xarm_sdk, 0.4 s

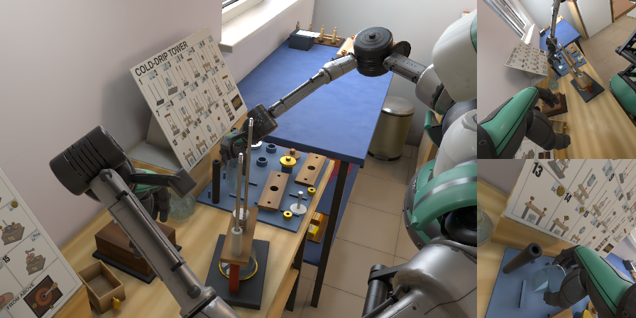R 567 -235 873, -6 -12 -99, 89 -46 0, 52, tips 15 10 124, 24 78 126, 6 77 126, -10 43 56, -22 42 51. L 490 298 1100, 0 0 -100, -21 98 0, 66, tips 15 -6 124, 24 -86 125, 6 -87 126, -10 -40 66, -21 -39 60. Base. Camera 186 704 1565, 31 -78 -55, -92 -40 4
right.set_servo_cartesian([567.1, -234.8, 873.2, -179.8, 7.7, 62.6])
right.set_gripper_position(461)
right.move_thumb(15.4, 10.4, 124.4)
right.move_index(23.9, 77.7, 125.6)
right.move_middle(6.5, 77.4, 125.5)
right.move_ring(-10.0, 43.2, 55.6)
right.move_little(-22.0, 41.6, 50.6)
left.set_servo_cartesian([490.0, 297.9, 1099.9, 179.9, -0.1, -167.8])
left.set_gripper_position(580)
left.move_thumb(15.3, -6.1, 124.4)
left.move_index(24.0, -86.5, 125.4)
left.move_middle(6.3, -86.9, 125.7)
left.move_ring(-9.9, -40.1, 65.9)
left.move_little(-21.5, -38.7, 59.7)
base.move(0.0, 0.0, 0.0)

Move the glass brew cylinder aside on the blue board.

right.set_servo_cartesian([567.4, -234.7, 891.5, -179.8, 7.7, 62.6])
right.set_gripper_position(592)
right.move_thumb(15.4, 2.8, 124.4)
right.move_index(23.9, 87.8, 125.6)
right.move_middle(6.5, 87.5, 125.6)
right.move_ring(-10.0, 42.2, 57.1)
right.move_little(-22.0, 40.6, 51.6)
left.set_servo_cartesian([489.9, 297.8, 1099.8, 179.9, -0.1, -167.8])
left.move_thumb(15.5, -6.0, 124.4)
left.move_index(24.0, -86.6, 125.5)
left.move_middle(6.3, -87.0, 125.7)
left.move_ring(-9.9, -40.2, 65.8)
left.move_little(-21.2, -38.7, 59.9)
